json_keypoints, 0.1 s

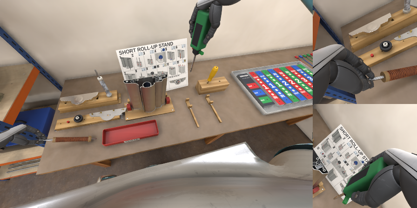R 471 -253 427, 0 0 -100, 95 31 0, 36, tips 15 20 124, 23 71 125, 7 71 125. L 379 439 117, -12 -31 -94, -99 -5 14, 0, tips 14 -39 124, 24 -52 126, 6 -54 126. Base. Camera 119 -17 623, 53 -13 -84, -24 -97 0
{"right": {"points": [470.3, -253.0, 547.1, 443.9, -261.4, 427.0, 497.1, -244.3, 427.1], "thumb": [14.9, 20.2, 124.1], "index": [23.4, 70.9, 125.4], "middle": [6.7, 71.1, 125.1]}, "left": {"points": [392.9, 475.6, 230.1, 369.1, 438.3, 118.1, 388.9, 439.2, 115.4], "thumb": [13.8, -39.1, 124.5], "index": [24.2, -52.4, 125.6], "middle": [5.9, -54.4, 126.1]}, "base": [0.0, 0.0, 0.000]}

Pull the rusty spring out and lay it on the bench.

{"right": {"points": [470.1, -253.0, 548.0, 450.9, -259.1, 428.0, 489.8, -246.6, 428.1], "thumb": [17.1, 51.1, 114.2], "index": [22.0, 55.1, 120.8], "middle": [5.7, 55.0, 118.9]}, "left": {"points": [391.4, 493.5, 208.3, 369.2, 450.0, 98.2, 389.1, 450.5, 95.8], "thumb": [16.6, -47.0, 122.4], "index": [22.7, -50.5, 124.3], "middle": [5.7, -48.5, 123.0]}, "base": [0.1, 0.0, 0.000]}
